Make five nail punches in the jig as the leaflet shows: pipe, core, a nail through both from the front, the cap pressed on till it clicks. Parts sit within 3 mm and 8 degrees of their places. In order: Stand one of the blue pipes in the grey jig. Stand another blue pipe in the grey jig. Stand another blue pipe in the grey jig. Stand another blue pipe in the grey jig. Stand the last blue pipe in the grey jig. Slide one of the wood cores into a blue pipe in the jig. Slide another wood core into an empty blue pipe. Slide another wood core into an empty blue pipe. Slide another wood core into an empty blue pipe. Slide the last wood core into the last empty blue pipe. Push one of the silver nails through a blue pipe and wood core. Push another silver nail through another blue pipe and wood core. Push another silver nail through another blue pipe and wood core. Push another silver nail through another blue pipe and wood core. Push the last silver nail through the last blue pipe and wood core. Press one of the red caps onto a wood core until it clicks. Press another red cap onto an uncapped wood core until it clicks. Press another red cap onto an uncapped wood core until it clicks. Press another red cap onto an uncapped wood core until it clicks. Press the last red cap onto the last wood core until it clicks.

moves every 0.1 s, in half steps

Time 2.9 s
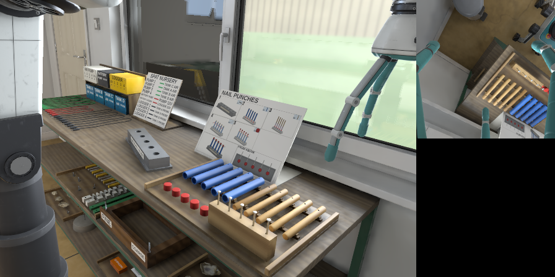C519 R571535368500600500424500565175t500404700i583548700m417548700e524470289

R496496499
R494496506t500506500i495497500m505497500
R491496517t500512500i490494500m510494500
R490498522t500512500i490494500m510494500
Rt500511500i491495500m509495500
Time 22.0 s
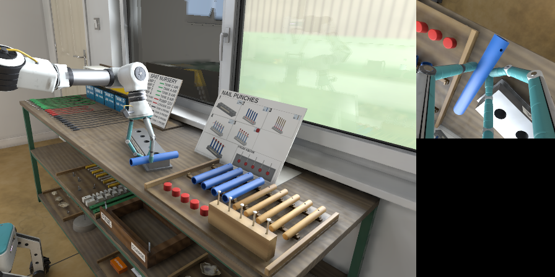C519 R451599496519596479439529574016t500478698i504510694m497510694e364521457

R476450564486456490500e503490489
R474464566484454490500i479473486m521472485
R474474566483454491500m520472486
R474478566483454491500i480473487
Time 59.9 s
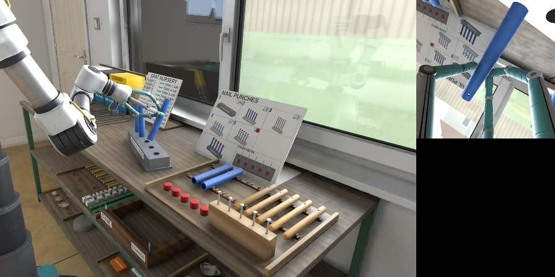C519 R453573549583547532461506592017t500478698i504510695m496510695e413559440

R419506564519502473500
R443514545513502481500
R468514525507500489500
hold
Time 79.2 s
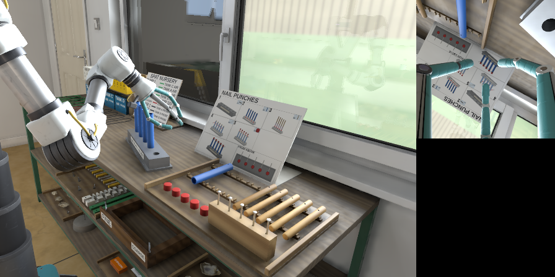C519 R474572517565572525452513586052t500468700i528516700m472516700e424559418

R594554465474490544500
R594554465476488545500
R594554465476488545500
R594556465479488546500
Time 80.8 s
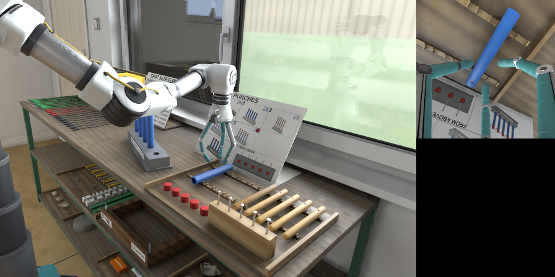C519 R513600500500600500431500573052t500468700i528516700m472516700e450535433

R496544501t500505499i493496499m506496499
R496558499t500502500i498499500m502499500
R498554499
R498536499
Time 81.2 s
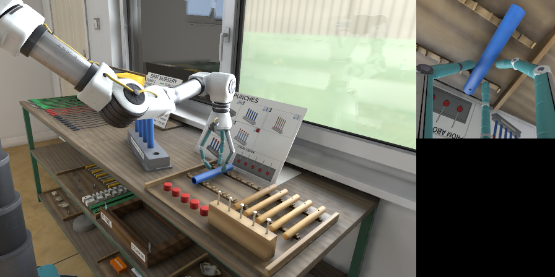C519 R512608500499600500431500573045t500471699i524514699m475514699e448536434

hold
hold
hold
hold
hold
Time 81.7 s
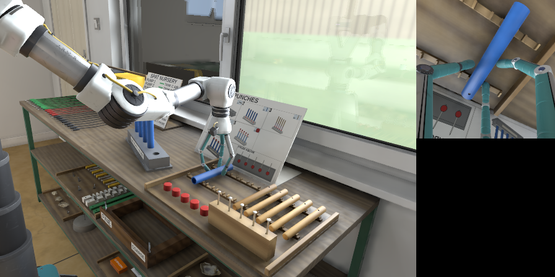C519 R512610500500600500431500573046t500471700i525514700m475515699e448537434

hold
Rt500506500i495497500m505497500
Rt500511500i491495500m509494500
Rt500509498i489494497m511494497
Rt500520493i474485490m525485490
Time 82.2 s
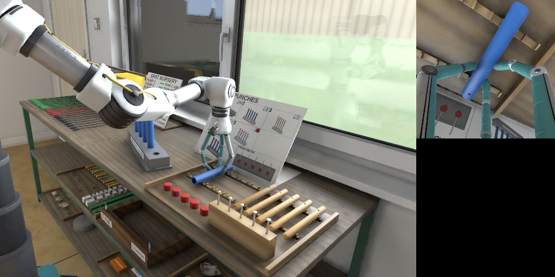C519 R512610500500600500431500573031t500477699i517512699m483512698e448537434

Rt500533486i462476480m538476480
Rt500537484i466475481m534475481
R496484501t500542482i478474486m522474486
R496460501499502498500t500537486i473476484m527477484
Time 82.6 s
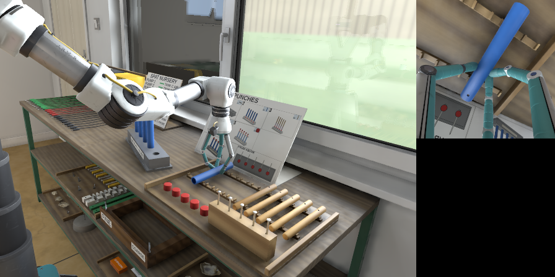C519 R512609500500600500431500573016t500478698i504510695m496510694e448537434

R485432507502504493500t500535486
R468410512505506484500t500534487i474477484m526477485
R445408519511508474500t500533488i476478486m524478487
R430420524514510464500t500532488i477478486m522479487
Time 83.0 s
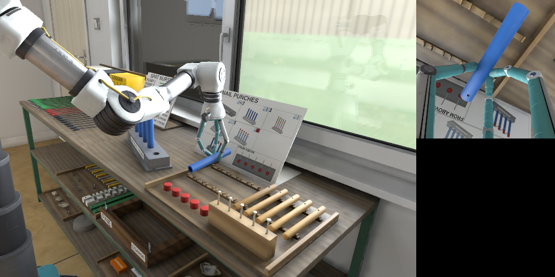C519 R508596503510599504434504575017t500478698i504510695m496510695e447539429

R418436527517512459500t500531489i478479487m522479487
R415450530521514458500t500530490i479480488m520480488
R413456531521514458500t500529490i480480488m520480489
R414460533523514458500i481480489m519481489e436552467
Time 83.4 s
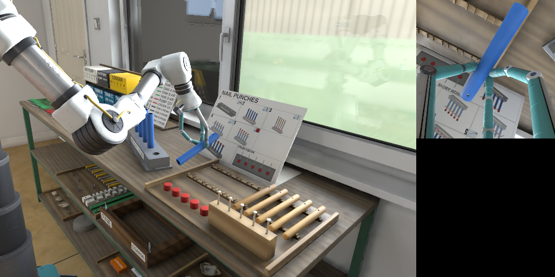C519 R497588508534593513442510581017t500478699i504510695m496510695e438549421

R414462533523512458500t500528491i481481490m518481490e435548472
R414464533525512459500i482482490m517482490
R416464532525512459500
R416466532525510459500t500527491i484483491m516483491
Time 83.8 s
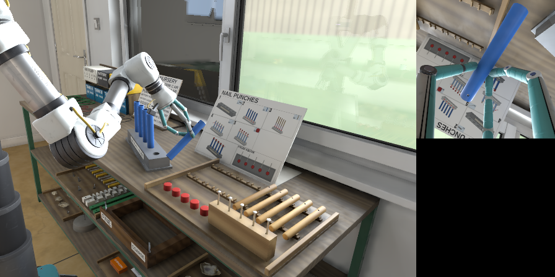C519 R485581514556580522450512586017t500478699i504510695m496510695e427556417

R416466534525510459500t500526491m515483492
R416468532527510458500i485483491m515484492
R416470534527510458500t500525492i485484492
R418476533529508458500
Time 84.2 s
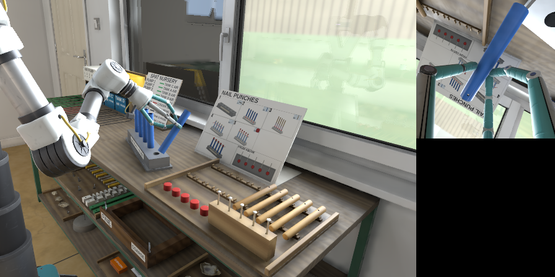C519 R473575519574561528458509590017t500478699i504510695m496510695e418562415

R422484532528506460500i486484492m514484492
R424490532528506462500
R435502526524504468500
R450512520518502476500
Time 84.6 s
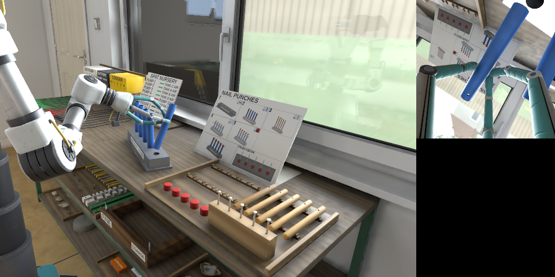C519 R462573525585541533462504593017t500478699i504510695m496510695e410565415

R467516514512500484500
R483512507
hold
hold
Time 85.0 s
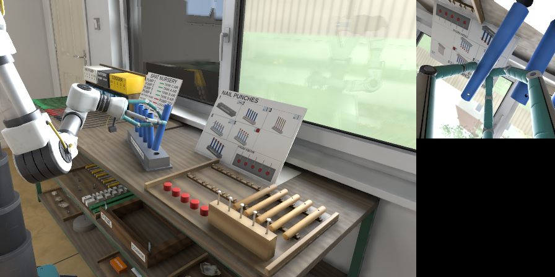C519 R460575526587535534463502593017t500478699i504510695m496510695e407566414

hold
hold
R498504499
R498510499498502499500
R498514499
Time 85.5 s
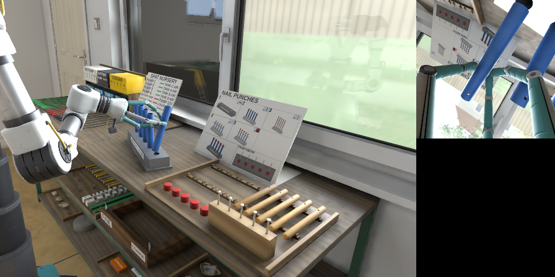C519 R460576526587535534463503593017t500478699i504510695m496510695e407566414

R496514501
R496512501
R498510501
R501506502
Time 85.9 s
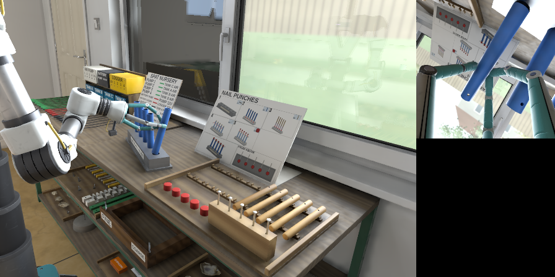C519 R460578526588535533463503593017t500478699i504510695m496510695e407566414

R503502503
R506502505501500498500
R503502503503500495500
R493504498507500488500
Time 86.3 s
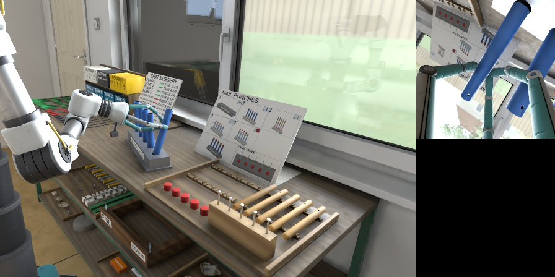C519 R461579526588533533464503593017t500478699i504510695m496510695e407566414

R481508491509500481500
R466514485513500473500
R459522481517500468500
R459530481517500466500
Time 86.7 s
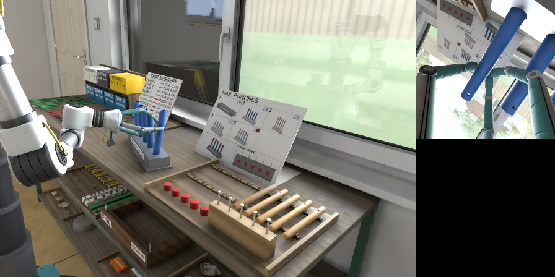C519 R457580524592520535464502593017t500478699i504510695m496510695e406566411

R464538484515500468500
R474540489510498478500
R484536495e501500502
R491526499e503498503
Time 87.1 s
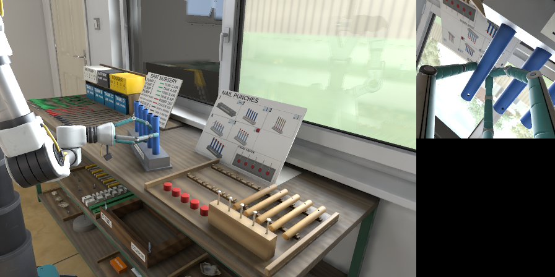C519 R453586522593504536464501593017t500478699i504510695m496510695e404566411

R498518501500500500500e503500503
R498510501e501500502
hold
hold
hold
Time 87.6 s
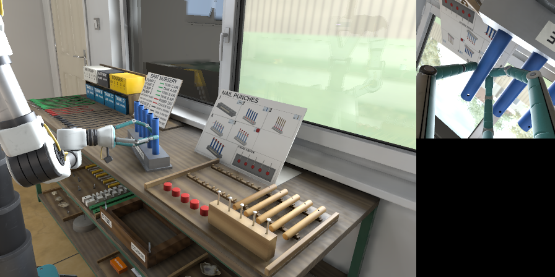C519 R453588522593504536464501593017t500478699i504510695m496510695e405566411

Rt500518495i489488495m511488495
Rt500506498i496496498m504496498
Rt500499500i501500500m499500500
Rt500499500i501500500m499500500
Rt500499500i502501500m499501500
Rt500499500i502501500m499501500
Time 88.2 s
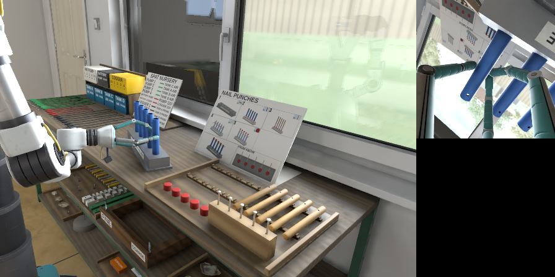C519 R453588522593505536464501593022t500475699i505512696m493512696e405566411

Rt500495500i508503501m492503501
Rt500490500i518505502m483505502
Rt500492500i517504503m483504503
Rt500497500i513502502m488502502
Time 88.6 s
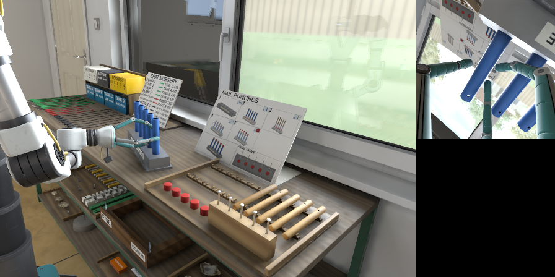C519 R453588522593505536464501593046t500466699i521516698m479516698e405566411

R494496500t500502500
R474494491m497500501
R453486483
R439458477
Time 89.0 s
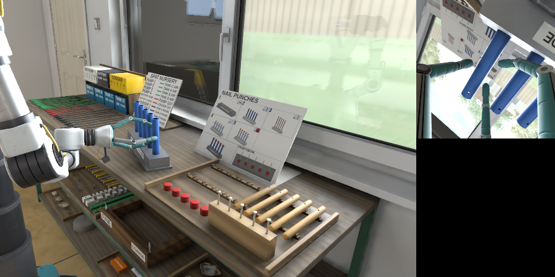C519 R450588521593505536464501593051t500468699i526516699m473516699e403567410

R439422479i501500501
R456390486
R477370492e506498494
R491358497e514496504
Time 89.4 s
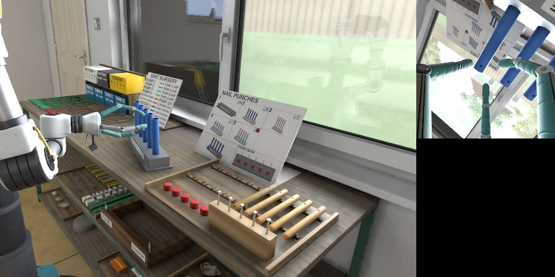C519 R442573518593505536464501593052t500468699i527516700m472517700e401567407

R496356499e515496514
R498360499e511498522
R496370499e509500529
R496392499
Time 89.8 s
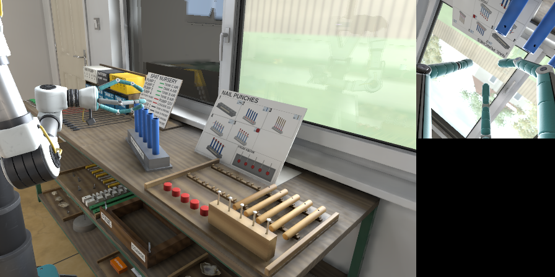C519 R442550518593505536464501593052t500468699i527516700m472517700e403567410

R496416501
R498446501
hold
hold
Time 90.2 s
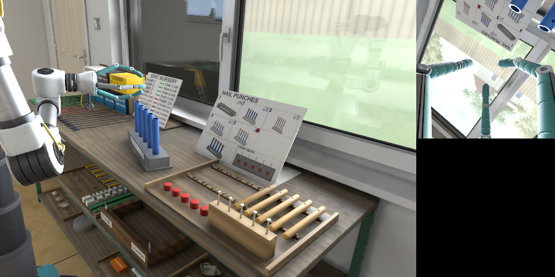C519 R442540518593505536464501593052t500468699i527516700m472517700e403567414

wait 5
R496498501
hold
hold
R496498501 B499498503
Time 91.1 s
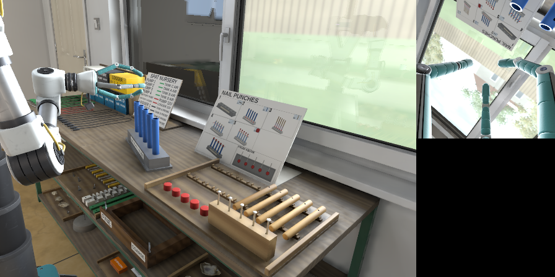C519 R442539518593505536464501593052t500468699i527516700m472517700e403567414

B495494510
B489487522
B484480534
B479474545
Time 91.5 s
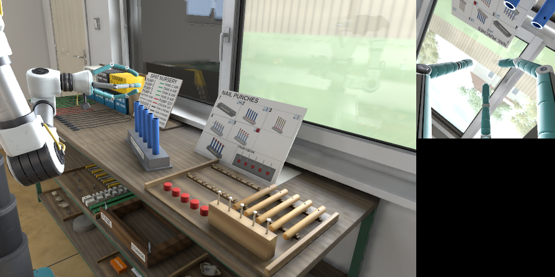C519 R437539519591505541458501591052t500468699i527516700m472517700e405567411

B475469554
B472464562
B469459569
B466456575
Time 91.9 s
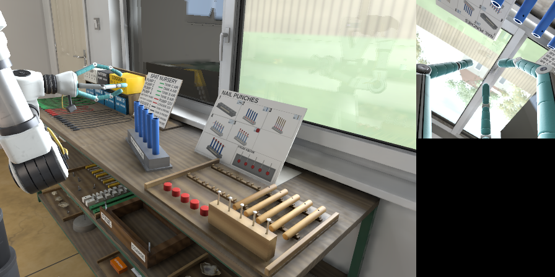C519 R424539515582505557443501582052t500468699i527516700m472517700e411567403

B465455578
B465454579
B466454578
B467456576
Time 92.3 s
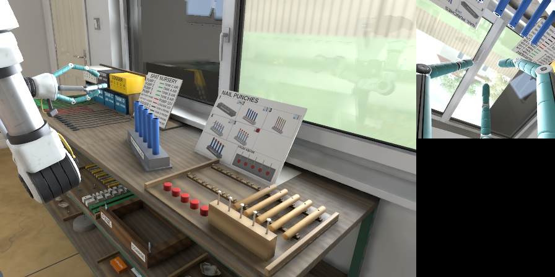C519 R407539507567505575425501567052t500468699i527516700m472517700e421567396

B468458572
B470462566
R496498499 B474466558
B478472549
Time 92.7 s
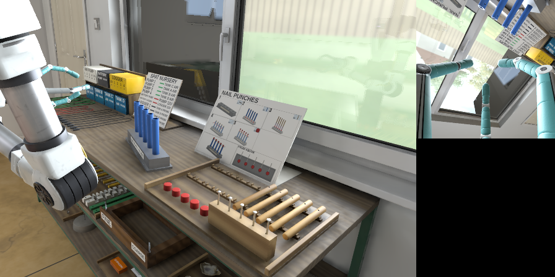C519 R396539497550505586414500550052t500468699i527516700m472517700e430567392

B482478539
B487484528
B492491516
hold
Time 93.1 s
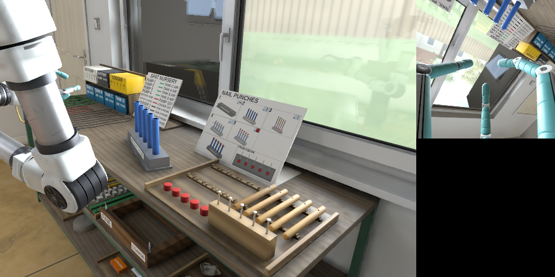C519 R391539492542505590409500542052t500468699i527516700m472517700e434567390

hold
hold
hold
hold
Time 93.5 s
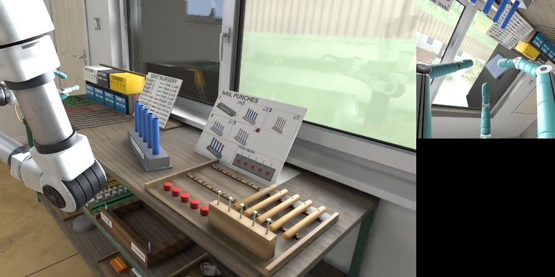C519 R390539492542505590409501542052t500468699i527516700m472517700e434567390

R501498498
R499504498e495510483
R498516499e479528465
R497534497e468548449
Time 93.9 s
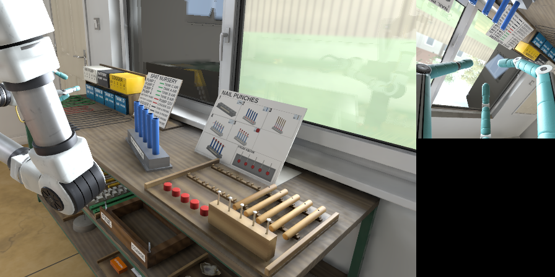C519 R391540492542505590409500542052t500468699i527516700m472517700e434568388

R497550497e463560442
R498564499e467564441
R498564499e470562451
R498560499e475560460
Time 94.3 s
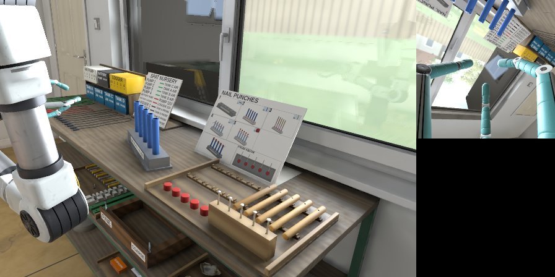C519 R391550492542505590409501542052t500468699i527516700m472517700e428578379

R498554499e477558467
R498552499e479558471
R498554499e479558473
R498552499e479558471
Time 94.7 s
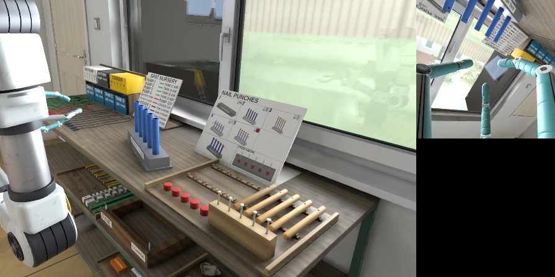C519 R391559492542505590409501542052t500468699i527516700m472517700e424588374

R498554499e476556470
R497550497e474554468
R497546497e472554469
R498532499e466548471
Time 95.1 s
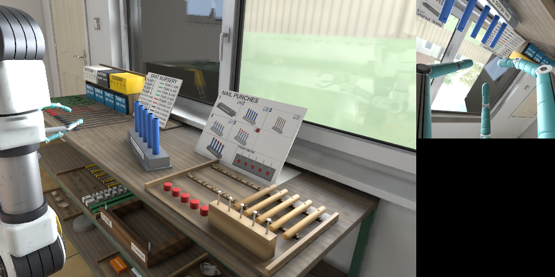C519 R391568492542505590409501542052t500468699i527516700m472517700e419597369

Re468530472
hold
hold
hold
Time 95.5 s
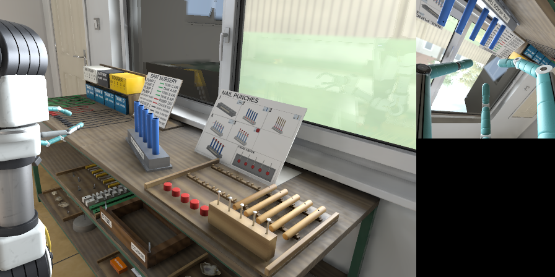C519 R391570492542505590409501542052t500468699i527516700m472517700e415601366

hold
hold
R499500498
R502502501
R511504507498500501500e521502513
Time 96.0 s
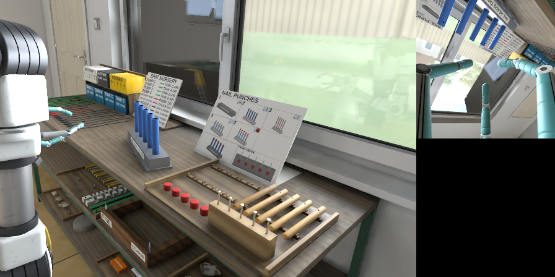C519 R391570492542505590409501542052t500468699i527516700m472517700e415601366

R519506513498500499500e533504525
R527508521496500499500e547504536
R535510527493498498500e557502541
R545510532491498499500e568498550
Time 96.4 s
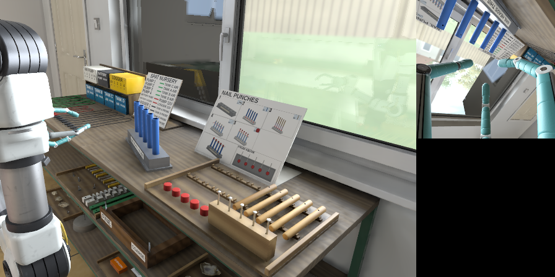C519 R396572496542507591409502542052t500468699i527516700m472517700e422601371

R555512537489500497500e578494558
R565512543488500495500e588488567
R575510548486502494500e598480575
R585508553483502493500e606470580
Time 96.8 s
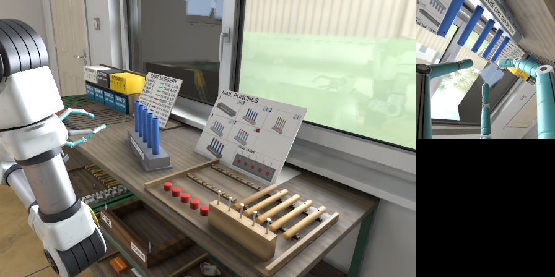C519 R407574504542512590409507542052t500468699i527516700m472516700e435600381

R599502556481504491500e614458584
R612496558478506488500e621446586
R626488556475510487500e627432587
R638478554473512485500e631416585
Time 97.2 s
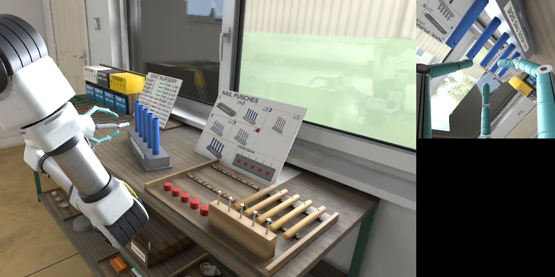C519 R426575513546520586412518543052t500468699i527516700m472516700e455592395

R651468548470516484500e633400580
R664454538468518483500e634386570
R677440525465522481500e633372558
R686428508463526482500e629360544
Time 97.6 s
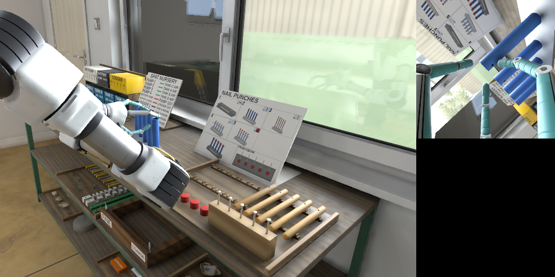C519 R454569519557529577419535547052t500468699i528517700m472516700e476575407

R693414489461532483500e624350529
R699406473462534485500e616344510
R690408459459534490500e603344496
R674422453460534498500e588350486
